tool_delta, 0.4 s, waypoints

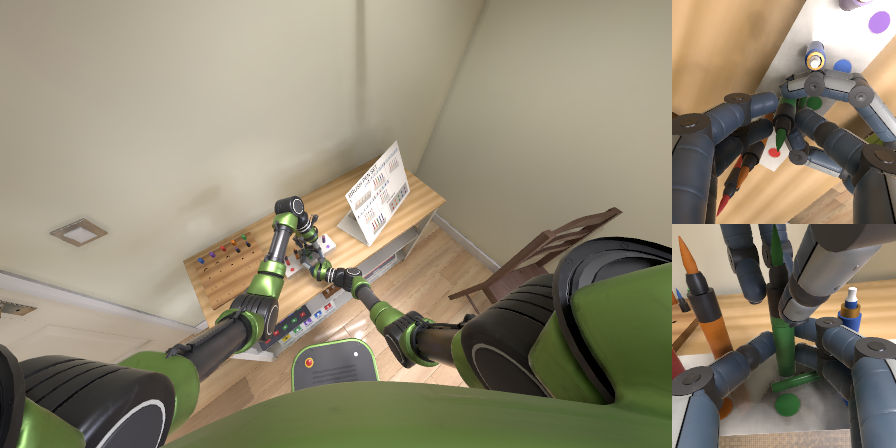R -126 874 426, -59 10 80, 81 0 59, 7, tips 0 -12 145, 12 12 146, -12 13 145. L -124 831 429, -14 99 6, 87 16 -46, 14, tips 0 17 145, 12 -13 145, -12 -15 146. Base. Camera 939, 0 84 54, 100 0 0

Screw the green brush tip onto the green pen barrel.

R499499498499499501493t500524487i500484493m500480490 L501499500500486387506t500503500i500497500m500499500 B500500500
